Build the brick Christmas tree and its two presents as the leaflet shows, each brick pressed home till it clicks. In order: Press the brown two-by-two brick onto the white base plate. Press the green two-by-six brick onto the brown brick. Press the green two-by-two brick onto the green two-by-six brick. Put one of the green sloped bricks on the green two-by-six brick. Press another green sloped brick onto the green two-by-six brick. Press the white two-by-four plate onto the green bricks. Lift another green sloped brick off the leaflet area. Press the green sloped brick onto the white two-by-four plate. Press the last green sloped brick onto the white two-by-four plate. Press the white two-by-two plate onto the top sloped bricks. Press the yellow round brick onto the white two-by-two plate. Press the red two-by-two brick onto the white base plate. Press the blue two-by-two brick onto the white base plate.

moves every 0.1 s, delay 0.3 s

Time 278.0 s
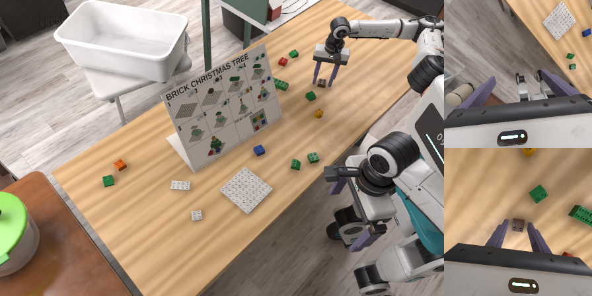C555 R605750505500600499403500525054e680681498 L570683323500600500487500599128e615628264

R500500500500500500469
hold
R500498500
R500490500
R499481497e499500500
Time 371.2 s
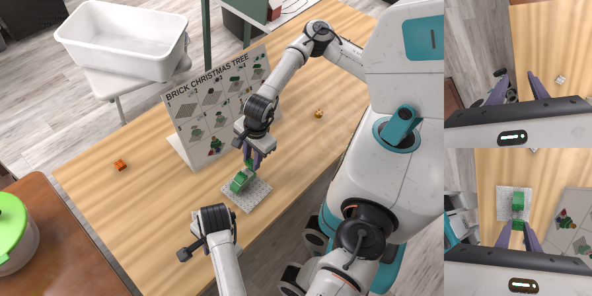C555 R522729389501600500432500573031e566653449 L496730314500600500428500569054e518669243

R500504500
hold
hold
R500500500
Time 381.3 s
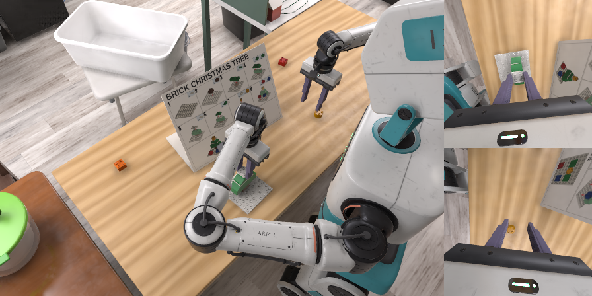C555 R581730456500600500428500570054e652665481 L516729382500600500428500570031e491670312

L500508500
L500511500
L500512500
L500507500
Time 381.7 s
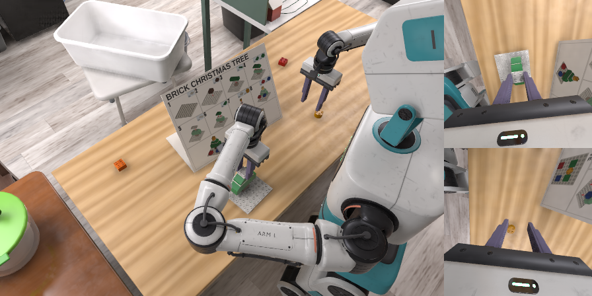C555 R581730456500600500428500570054e652665481 L516729382500600500428500570031e491670312

L500502500
L500501500
hold
hold
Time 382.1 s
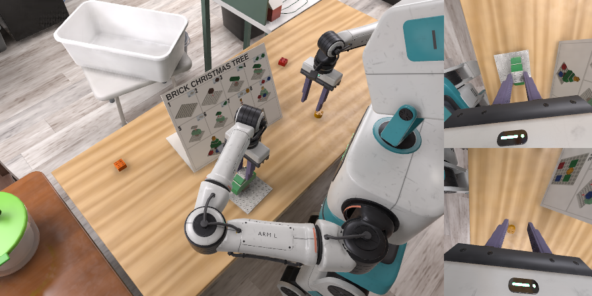C555 R581730456500600500428500570054e652665481 L516730382500600500428500570031e491671312

hold
L500501500500500500523
hold
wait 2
L500499500
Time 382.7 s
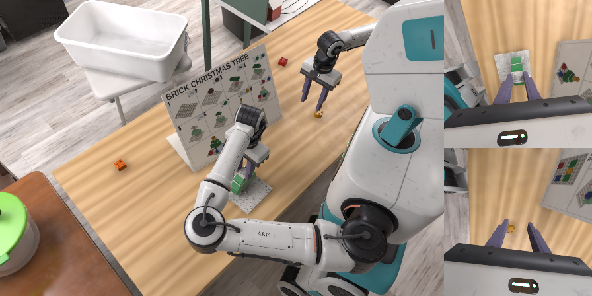C555 R581730456500600500428500570054e652665481 L516730382500600500428500570031e491670312

R504497502500501500500 L499492499
R509497505500503500500 L498484496
R517505508500506500500 L492481482
R522516511500507500500 L485484468
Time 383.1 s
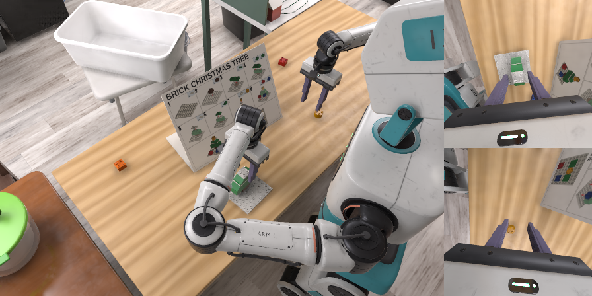C555 R581730456500600500428500570054e652665481 L516730382500600500428500570054e491671312

R523524511500507499500 L480489458
R520526509500507499500 L479494455
R513523506500505500500 L478499454
R507517503 L478501454
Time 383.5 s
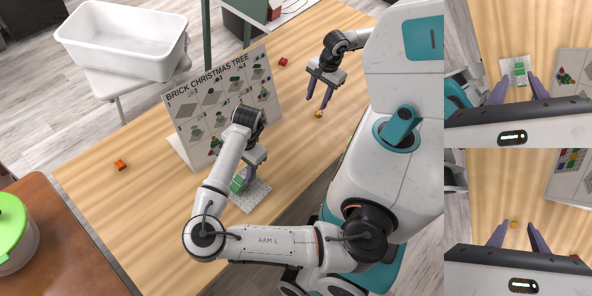C555 R588732459500600500433500575054e661667477 L513723375500600500428499570054e490668304

R503509501 L478502453
L478503453e518499452
L478504454e521498455
L478505455
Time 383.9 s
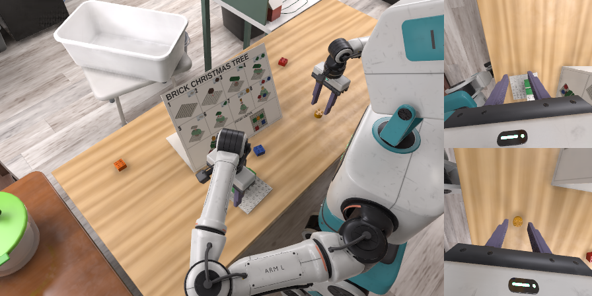C555 R594742462500600499439501579054e668669474 L503722355500600501428499570054e493668281

L479507454
L478507454
L479509456
L481510460
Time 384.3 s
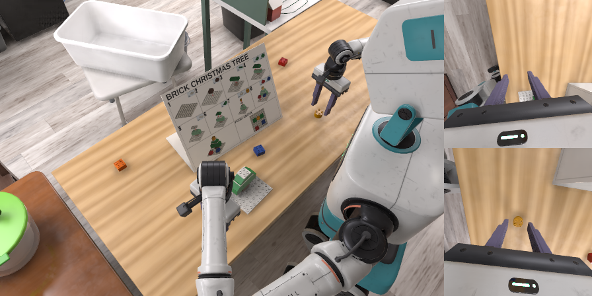C555 R594743462500600500439500579054e668669474 L494723335500600501428499570054e502668261

L486511470
L491510481
L495506491
hold
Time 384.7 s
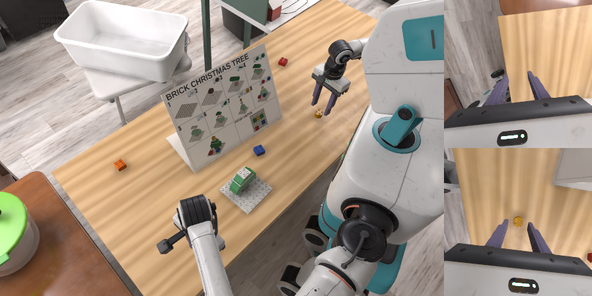C555 R594743462500600500439500579054e668669474 L485727316500600501428500570054e514669247

hold
hold
hold
R500507501
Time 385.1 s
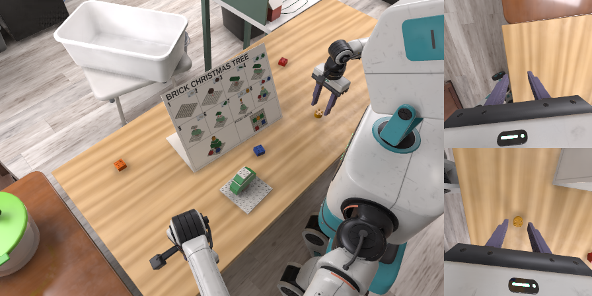C555 R594743462500600500439500579054e668669474 L482730311500600500428500570054e517669244

R500513501
R501516500
R500516500
R500513500
R500508500 L500501500
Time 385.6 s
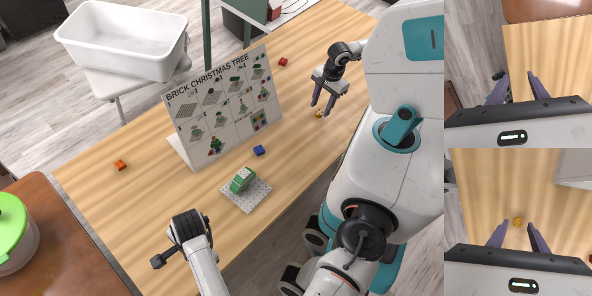C555 R594746462500600500439500579054e668669474 L482730311500600500428500570054e517669244

R500504500
hold
hold
hold
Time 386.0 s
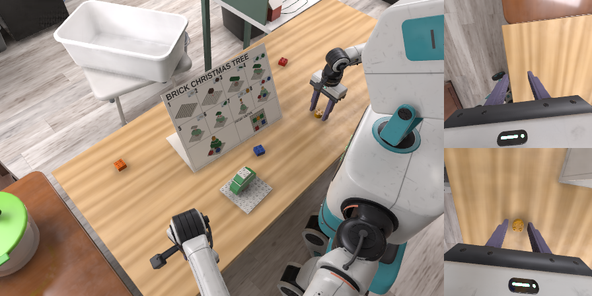C555 R594751462500600499439501579054e667669475 L482730311500600500428500570054e517669244

R500500500500500500460
R500500500500500500460
R500500500500500500460
R500500500500500500460
R500500500500500500469
hold
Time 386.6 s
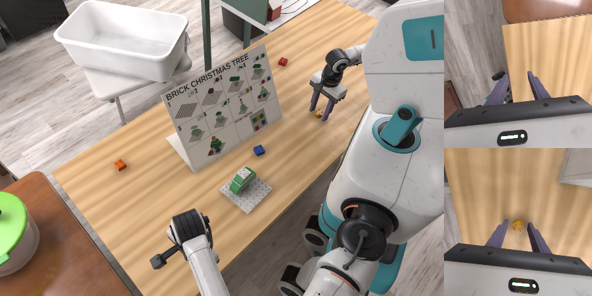C555 R594751462500600500439500579050e667669475 L482730311500600500428500570054e517669244

R500495500
R499487499
R492479492
R483476481500499500500
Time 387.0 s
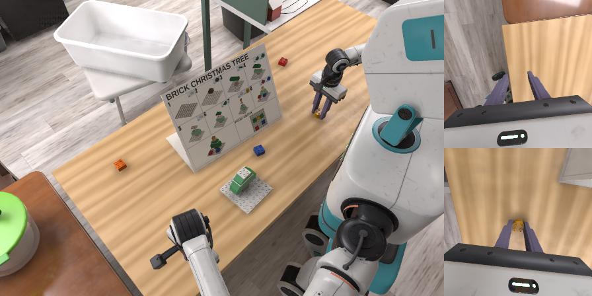C555 R594751462500600500439500579030e667669474 L482730311500600500428500570054e517669244

R474476473500498499500 L500500500
R468479468500498499500e451487518 Le500501500
R466482465500498500500e446483516
R466484464
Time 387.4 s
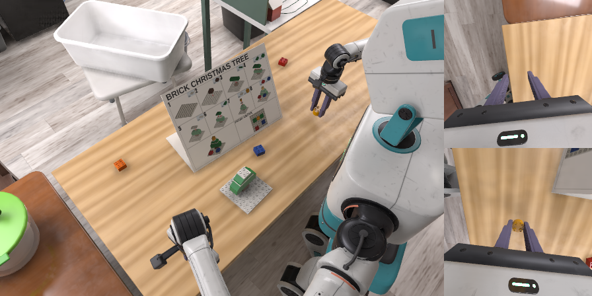C555 R589742457500600500438500579030e663669476 L482730311500600500428500570054e517669244

R465486464499498500500
R464488464
R464489464499498501500e443486495
R465489464500498501500
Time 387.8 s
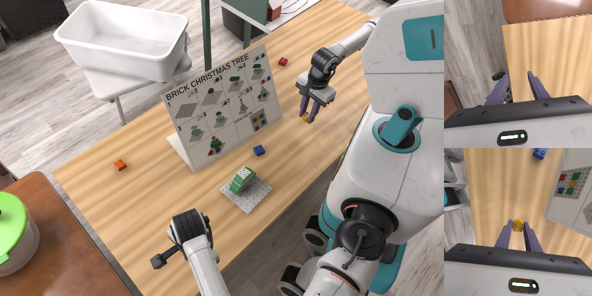C555 R574734442501600501436500577030e639662483 L482730311500600500428500570054e517669244

R465489463500498501500
R464490463499498501500
R464491464499498501500
R465492463499498501500e454491474
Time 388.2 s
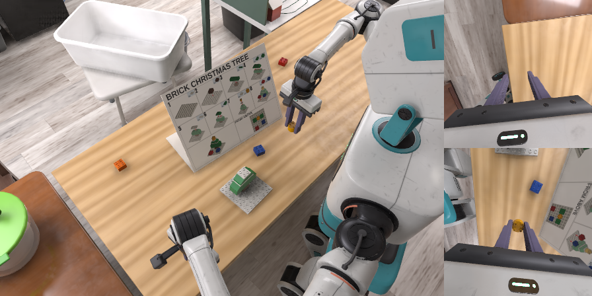C555 R559729426501600501434500575030e613656481 L482730311500600500428500570054e517669244

R464493463500498501500
R464493463500498501500
R464494463499498501500
R464495464499498501500
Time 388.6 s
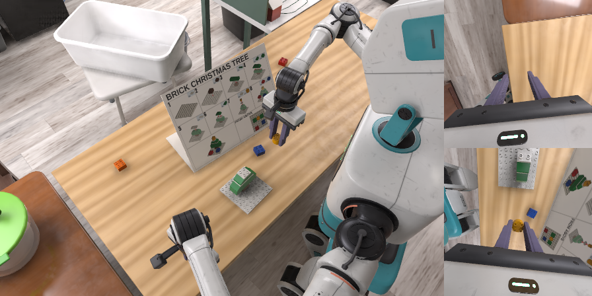C555 R543726410501600500432500573030e591653471 L482730311500600500428500570054e517669244

R465496465500498501500
R466497465500498501500
R471500471500498501500
R480504481
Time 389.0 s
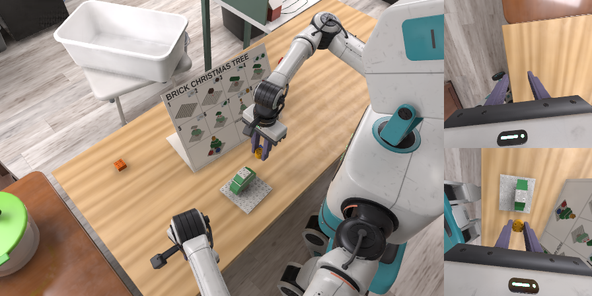C555 R528723394501600500430501571030e573651457 L482730311500600500428500570054e517669244

R489507490
R495507497
R499505500
R500503501
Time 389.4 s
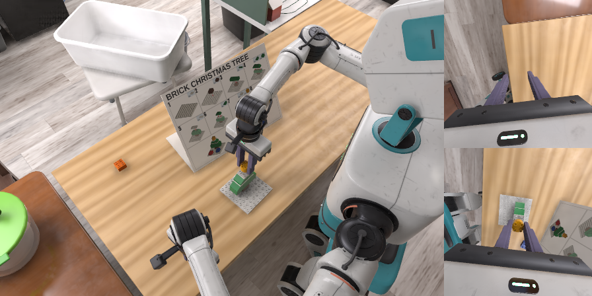C555 R517724383501600500428500570030e563652443 L482730311500600500428500570054e517669244

R500502500
R500501500
hold
hold
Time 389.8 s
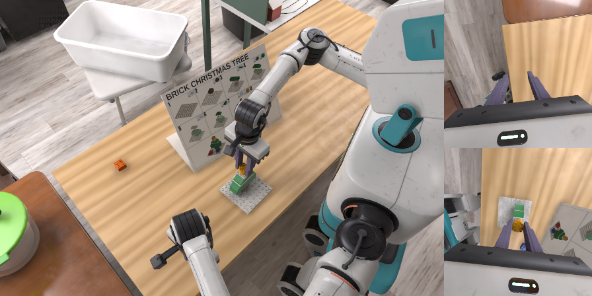C555 R516726382500600500428500570030e562654442 L482730311500600500428500570054e517669244

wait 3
R501500499
R501501499
R500502499
R500503500
R500503500
R500505500
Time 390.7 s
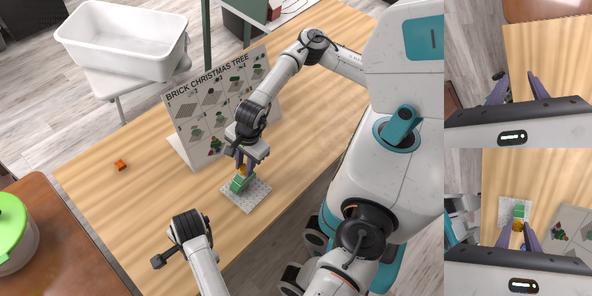C555 R517726382500600500428500570030e562654442 L482730311500600500428500570054e517669244

R500507500
R500509500
R500510500
R500505500
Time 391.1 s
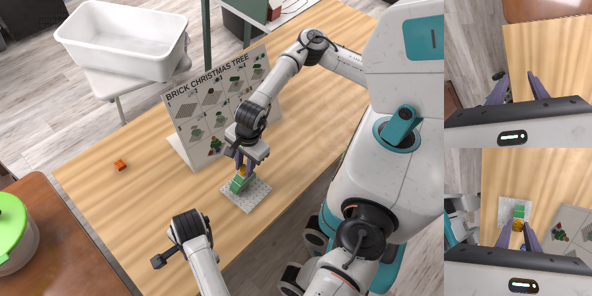C555 R517727382500600500428500570030e562654442 L482730311500600500428500570054e517669244

R500502500
R500501500
hold
hold
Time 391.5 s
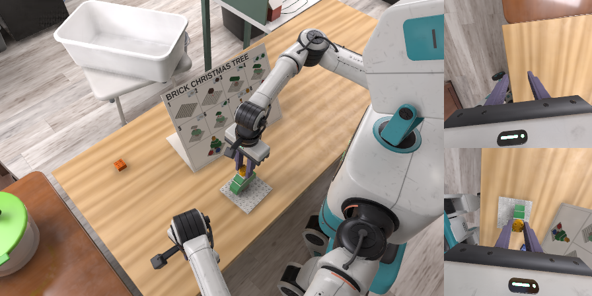C555 R517728382500600500428500570030e562655442 L482730311500600500428500570054e517669244

R500501500500500500524
hold
hold
hold
hold
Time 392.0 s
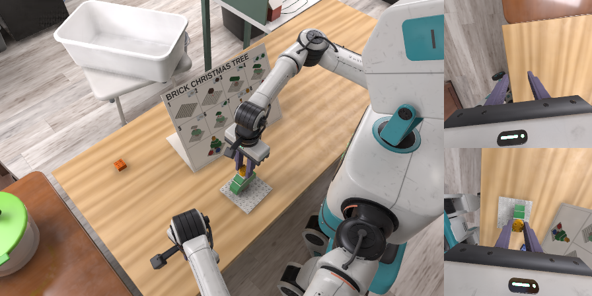C555 R517728382500600500428500570030e562655442 L482730311500600500428500570054e517669244

hold
R500494500
R500484500
R505474504
R513467510500499500500
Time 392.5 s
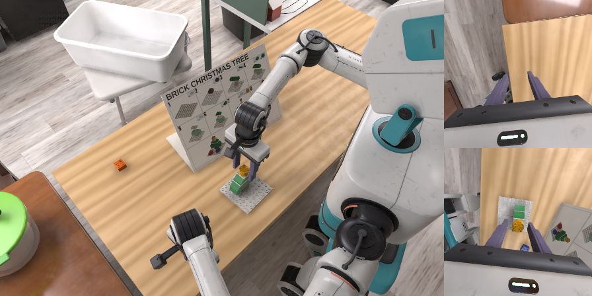C555 R517728382500600500428500570054e562655442 L482730311500600500428500570054e517669244

R523470519
R533482529500499499500e527486533
R538493537500498499500e533494540
R539499541500498499500e536501540
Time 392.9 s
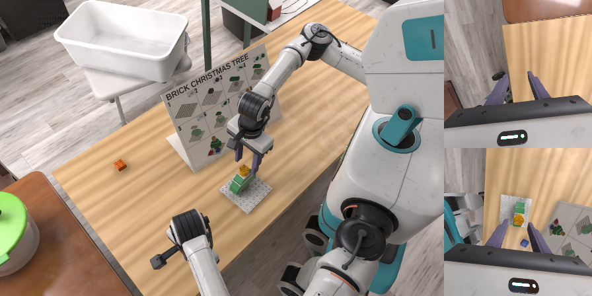C555 R519718384500600500428500569054e565650444 L482730311500600500428500570054e517669244

R538502542500498499500e539504538
R536504543500498499500
R533505544500498499500
R531507546500498498500
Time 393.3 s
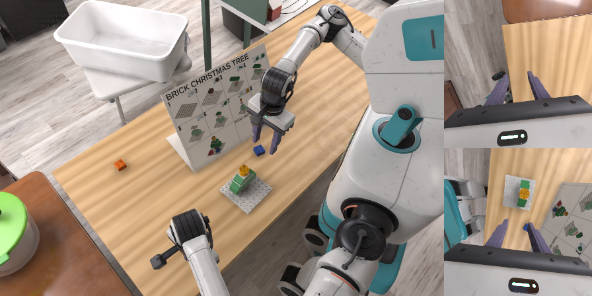C555 R536713401499600500426500567054e583647464 L482730311500600500428500570054e517669244

R530508547501498498500
R528508548501498499500
R526508549e554511517
R524509549500498499500e551511511
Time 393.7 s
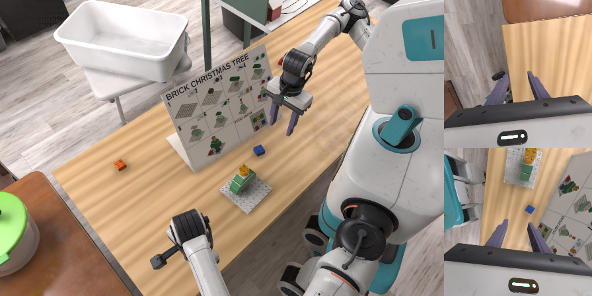C555 R549714418499600499424500565054e598650475 L482730311500600500428500570054e517669244

R521509550e548512507
R519510551501498499500
R517510552501498500500
R515511552501498500500
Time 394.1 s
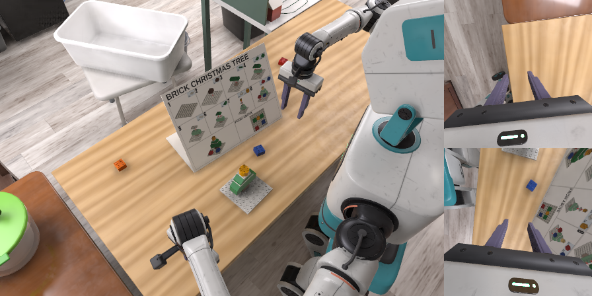C555 R560718439500600499422500563054e622656483 L482730311500600500428500570054e517669244

R513511552501498500500
R511511553501498499500
R509511553501498499500
R507511553501498500500
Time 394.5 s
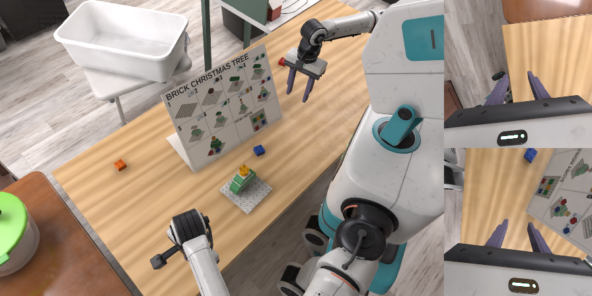C555 R568722461500600499420500561054e640662483 L482730311500600500428500570054e517669244

R505512553
R503512554501498500500e497498500
R500513554501498500500e490497502
R497512554501498501500e486502503
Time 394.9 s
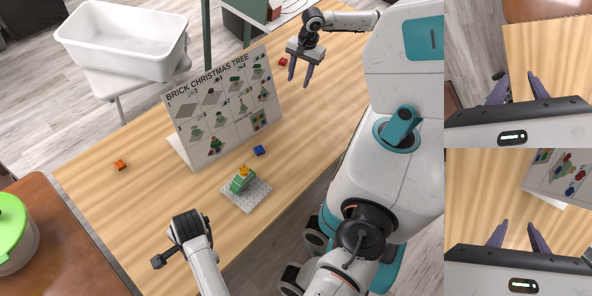C555 R573728487500600499418501558054e647665482 L482730311500600500428500570054e517669244

R495513553501498500500e479502503
R493513553501498500500
R490513551
R489514547502499500500
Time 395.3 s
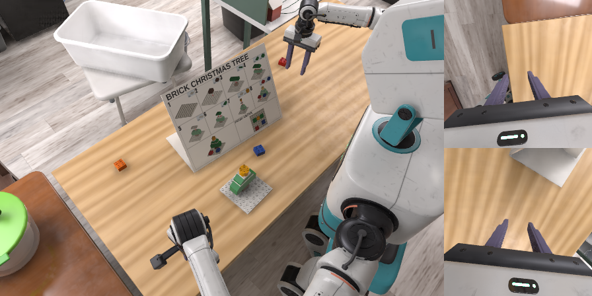C555 R573733508500600499417501556054e644665483 L482730311500600500428500570054e517669244

R488513541502498500500
R489511531
R491508519
R494504509
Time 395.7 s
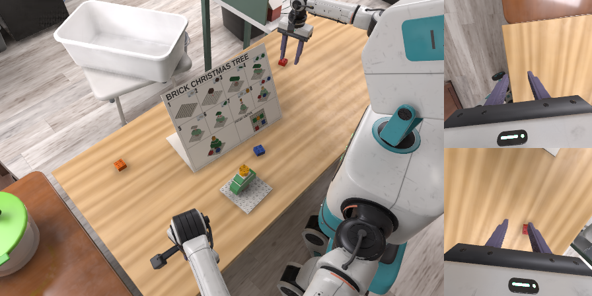C555 R570740532501600499416501554054e624667484 L482730311500600500428500570054e517669244

hold
hold
R499500500
hold
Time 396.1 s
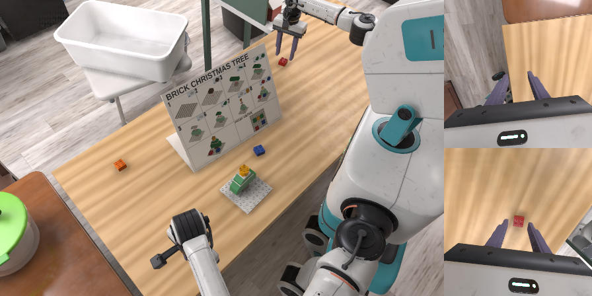C555 R568743539501600499415501553054e616669483 L482730311500600500428500570054e517669244

hold
R500506500
R500512500
R500515500
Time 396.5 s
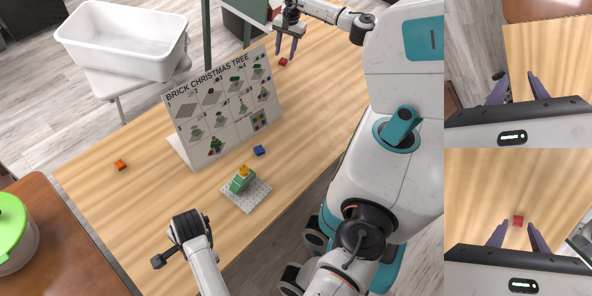C555 R567743539501600500415501553054e616669483 L482730311500600500428500570054e517669244

R500514499
R500511499
R500507500
R499504500
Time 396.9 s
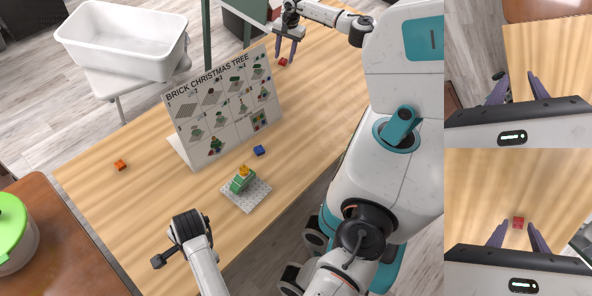C555 R567748539501600500415501553054e616671483 L482730311500600500428500570054e517669244

hold
R500500500
hold
R500500501500499500460
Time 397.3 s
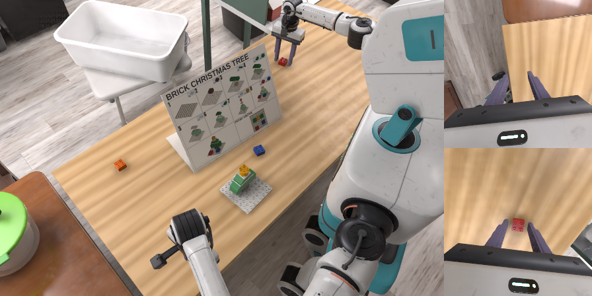C555 R567750539501600500415501553054e615672482 L482730311500600500428500570054e517669244

R500500500500499500460
R500500500500500500460
hold
hold
R500500500500500500466
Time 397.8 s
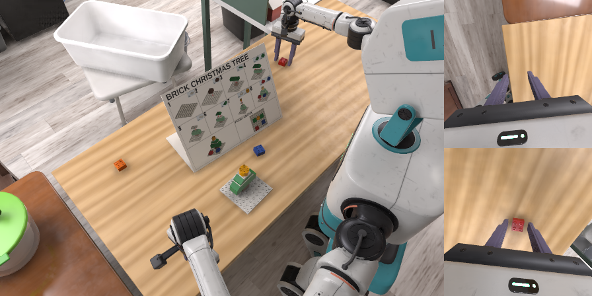C555 R567750539501600500415501552054e615672482 L482730311500600500428500570054e517669244

R500498500
R500490499
R501481497
R505478485500497500500
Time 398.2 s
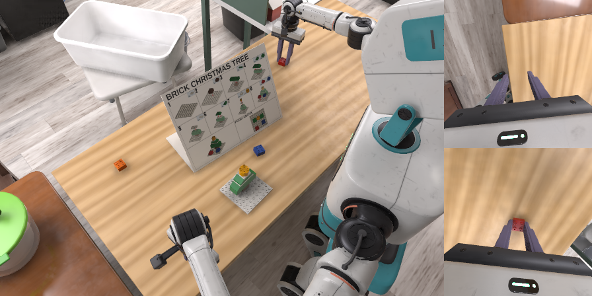C555 R567750539501600500415500553030e615672482 L482730311500600500428500570054e517669244

R509479472500494500500
R512482461499492501500
R512486452498491500500
R510490447499490500500
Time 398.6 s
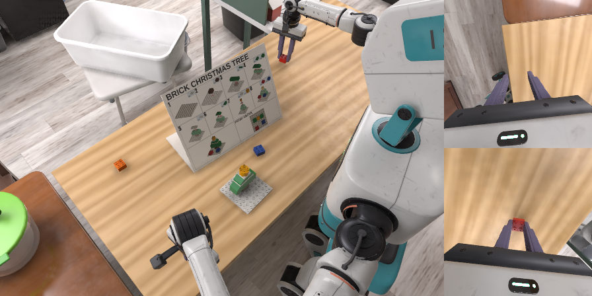C555 R568744536501600501414500551030e621669483 L482730311500600500428500570054e517669244

R508491446499489500500
R507493445498489500500
R505494445498489499500
R502495445499488499500
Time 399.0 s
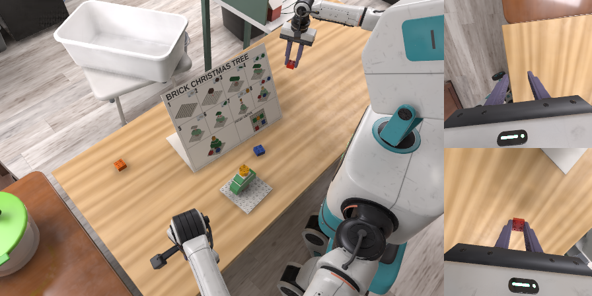C555 R573737517500600502408499539030e640666483 L482730311500600500428500570054e517669244

R500496444499488500500
R499497444498489500500e501497499
R497497444498488499500e494495501
R494497445499488499500
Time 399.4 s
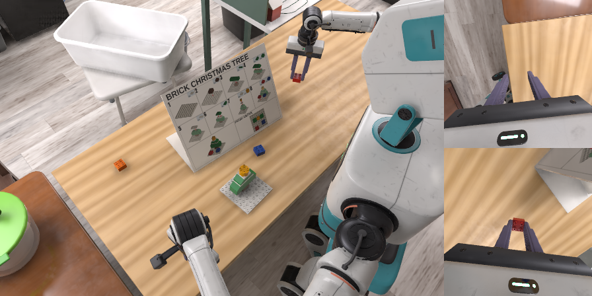C555 R575734491500600502402499521030e650667481 L482730311500600500428500570054e517669244

R493498445499488500500
R491498445499488500500
R490499445499488500500
R488500446499488500500
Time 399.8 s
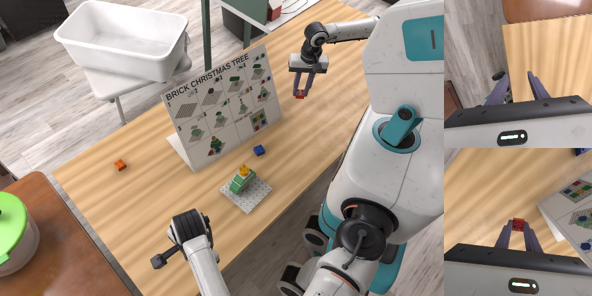C555 R573733467500600501400500503030e646665482 L482730311500600500428500570054e517669244

R486500447499488500500e454494501
R484500447499488500500e447491497
R482501448499488500500
R481501449499488500500
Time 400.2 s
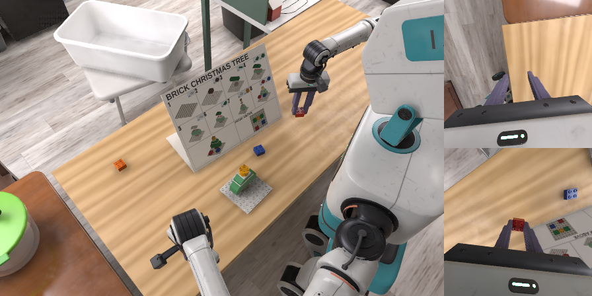C555 R569732446500600501401500487030e634664484 L482730311500600500428500570054e517669244

R479501449499488500500
R477502449499488500500
R476503450499489501500
R474503452499489501500e450499469
